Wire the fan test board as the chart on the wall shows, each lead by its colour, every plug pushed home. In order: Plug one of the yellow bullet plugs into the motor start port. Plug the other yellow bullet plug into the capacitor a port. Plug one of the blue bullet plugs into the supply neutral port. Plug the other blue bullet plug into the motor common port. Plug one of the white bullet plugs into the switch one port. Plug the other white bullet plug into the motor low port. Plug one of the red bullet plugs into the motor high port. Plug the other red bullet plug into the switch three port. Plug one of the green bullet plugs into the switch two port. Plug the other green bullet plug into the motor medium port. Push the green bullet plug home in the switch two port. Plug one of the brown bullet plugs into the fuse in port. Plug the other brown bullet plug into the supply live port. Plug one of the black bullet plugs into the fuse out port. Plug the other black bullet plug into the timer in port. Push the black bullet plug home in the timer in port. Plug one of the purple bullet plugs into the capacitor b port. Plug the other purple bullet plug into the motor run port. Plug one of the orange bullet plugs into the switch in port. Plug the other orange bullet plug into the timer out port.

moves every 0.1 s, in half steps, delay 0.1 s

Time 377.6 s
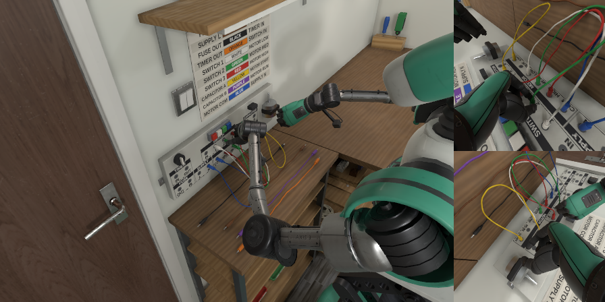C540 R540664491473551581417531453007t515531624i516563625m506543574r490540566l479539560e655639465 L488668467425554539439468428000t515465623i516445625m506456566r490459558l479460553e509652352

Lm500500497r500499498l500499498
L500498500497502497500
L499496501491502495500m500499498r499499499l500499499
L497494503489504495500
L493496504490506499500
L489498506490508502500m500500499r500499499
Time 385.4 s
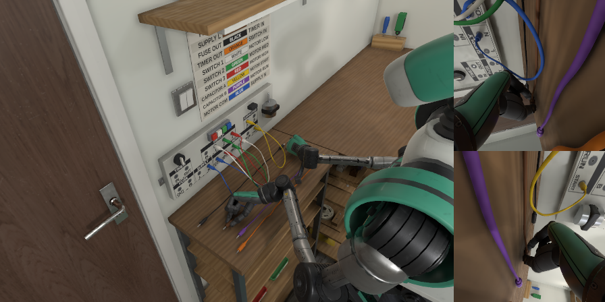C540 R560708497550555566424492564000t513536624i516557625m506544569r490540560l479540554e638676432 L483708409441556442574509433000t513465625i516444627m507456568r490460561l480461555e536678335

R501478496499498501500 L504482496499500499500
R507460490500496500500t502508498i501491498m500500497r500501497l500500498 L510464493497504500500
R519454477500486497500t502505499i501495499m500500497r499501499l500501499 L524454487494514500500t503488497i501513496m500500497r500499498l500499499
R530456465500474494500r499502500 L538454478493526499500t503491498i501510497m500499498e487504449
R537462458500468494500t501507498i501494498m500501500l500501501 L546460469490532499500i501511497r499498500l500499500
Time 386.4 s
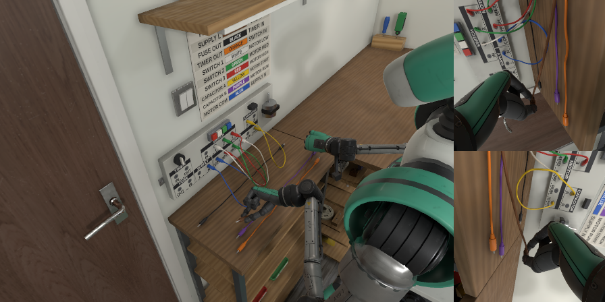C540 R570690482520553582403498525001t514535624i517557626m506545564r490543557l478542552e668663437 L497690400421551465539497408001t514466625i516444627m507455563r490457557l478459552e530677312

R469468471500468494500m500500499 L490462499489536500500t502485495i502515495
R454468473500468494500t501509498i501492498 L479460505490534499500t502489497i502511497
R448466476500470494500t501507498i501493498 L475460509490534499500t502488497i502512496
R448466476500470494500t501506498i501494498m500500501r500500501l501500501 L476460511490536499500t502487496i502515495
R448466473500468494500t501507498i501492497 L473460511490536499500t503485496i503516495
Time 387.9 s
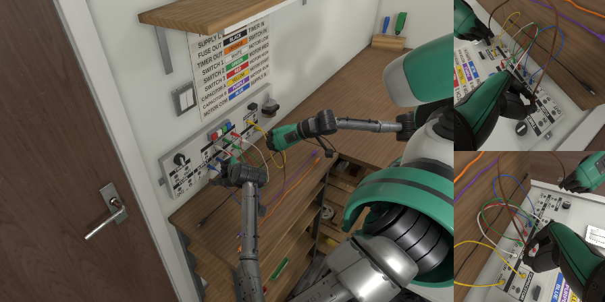C540 R522667459459554574417512445001t513535624i516557626m506545563r490543556l478542551e641659455 L474664415421552532448470420001t514466625i516444627m507455563r490457556l478458551e500649300

R420482471498474496500 L450558538496520499500
R423484471500474497500 L456580535
R431484474500476497500 L463580534
R447488480499482499500 L468556531
R463490487499488499500 L471528528
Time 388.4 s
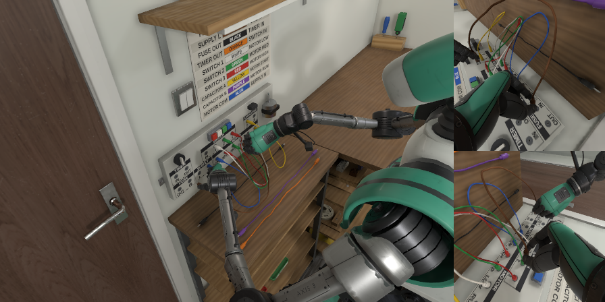C540 R501663451445555562433515427001t513535624i516557626m506545563r490543556l478542551e621656457 L462680425425554539439468428001t514466625i516444627m507455563r490457556l478458551e499650307

R480494492 L484508517
R494498497t501508498i501492497 Lt502485495i502514495
R501500499499498501500t501505499i501495498m500500501 L501500499t502486496i502513496
Rm500500502r500500501l501499501 Lt502490497i501509497
R500500500500500500500r500500502l501499502 Li502510497m500500501r500501501l501501501
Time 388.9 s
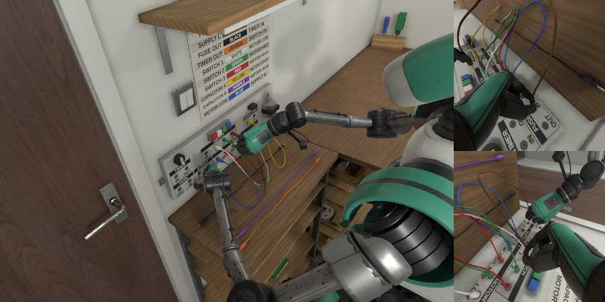C540 R498662449442556559436515424001t513535624i516557625m506545563r490543556l478542551e617655457 L459682427425554539439468428001t513465625i516444627m507455563r490457556l478458551e499652312

R500500500m500499502r500499502 Lm500500502r500501502l501501502
hold
hold
hold
Lm500501501r500501501
L497500503
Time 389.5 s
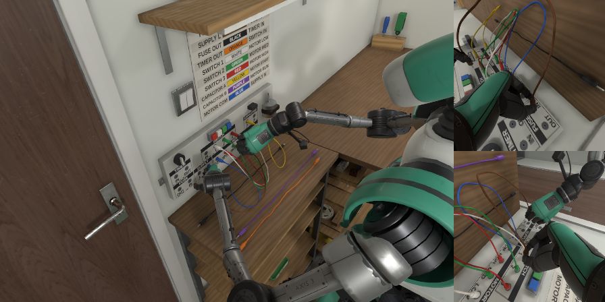C540 R498662449442556560436515424001t513535624i516558625m507544566r490542558l479541553e617655457 L459682427425554539439468428001t514466625i517444627m507455565r490458558l479459553e499652311

L490502510501502501500
L489502514
L490500510
L495498506
hold
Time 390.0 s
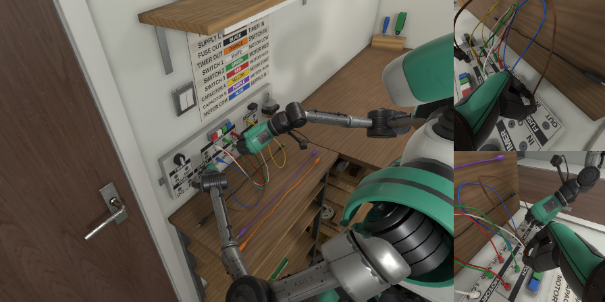C540 R498662449442556560436515424001t513535624i516558625m507544566r490542558l479541553e617655457 L457683430425553540438468428001t514466625i517444627m507456566r490459559l479459553e499652314

L500500500
L500500500
hold
hold
L494498503494506503500t502488497i501512496m500500501l500500501
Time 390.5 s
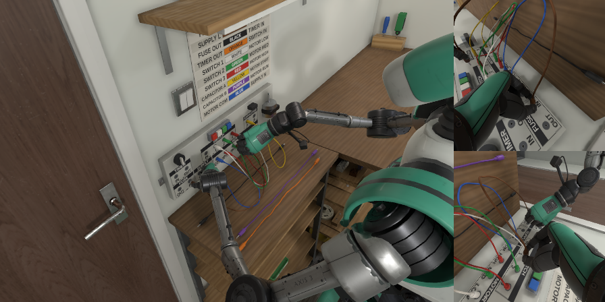C540 R498662449442556560436515424001t513535624i516558625m507544566r490542558l479541553e617655457 L457683430425553540438468428001t514466625i517444627m507456566r490459559l479459553e499652314

L487498507490510505500t503483495i502517494
L483498512489510506500t504477492i504523491m500499499r500499499l500500499
L479500513489508506500t503473489i505527488m500499498r500499498
L479500513492506506500t503471488i506530486m500500497l500499498
L478498515496504504500t502468485i507534483m500500498r500499498
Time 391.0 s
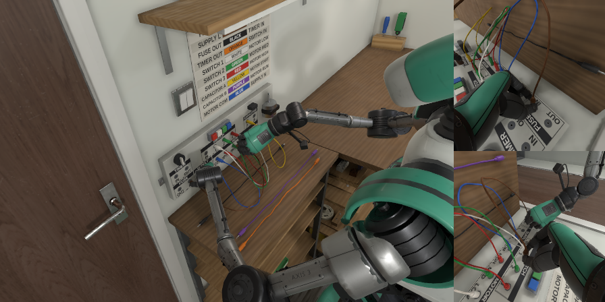C540 R498662449442556560436515424001t513535624i516558625m507544566r490542558l479541553e617655457 L455682432426554541435459437000t517464625i516444627m507456565r490458558l478459552e497649319

L479500513t502465483i507537480
Lt504462480i509540477m500499499l500500499
Li508540477
Lt503463481
L487500507t502471487i506532485
L490500505t500490497i501511497
L494500500t500501500i500499500
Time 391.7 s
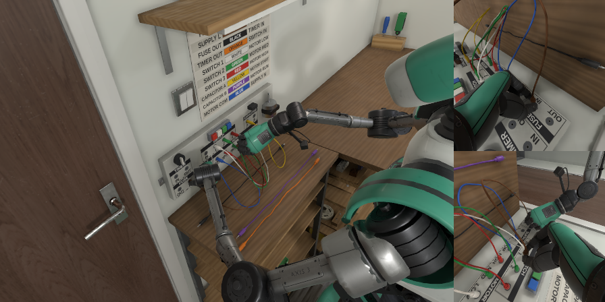C540 R498662449442556560436515424001t513535624i516558625m507544566r490542558l479541553e617655457 L454682432426554541434458438000t517464625i516443627m507455563r490457556l478458551e497649320

L499500499i500499500
Rt502507498i500495499m500500501r500500501 L503500494t500502500i500499500
L516496483t500502500i500497500
R498498496 L532488469500498500500t500504499i499490500m500501502r500501501l500500501
R488498483 L541470456501494499500t499506499i499490498m500501505r500500503l500501503
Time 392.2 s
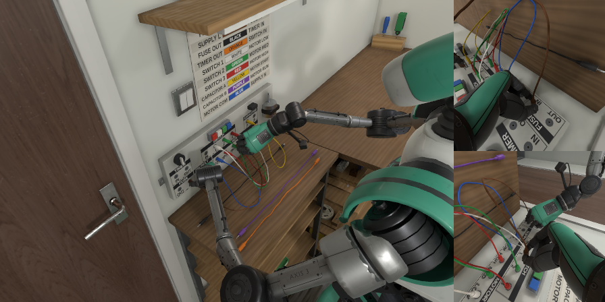C540 R497662449442556560436515424001t514535624i516558626m507544567r490542559l479541553e617655457 L456682430426553541435458437004t517467625i516442627m507455563r490457556l478458551e497649317

R478498468 L544450451504490498500t499503500i499491498m500500506r500501504l501503504
R462496453 L532440442504484498500t499500500i500498498m500500503l501502505
R452498441 L516438436506478500500t499498500i500501499m500502504r500503504l501500502
R447498434t500505499i501493498 L488454425507476498500i500503500m500502504r500502504l500500502
R446502432t500507498i501492497m500500499r500500499 L465474418506476497500m500500505l500500502
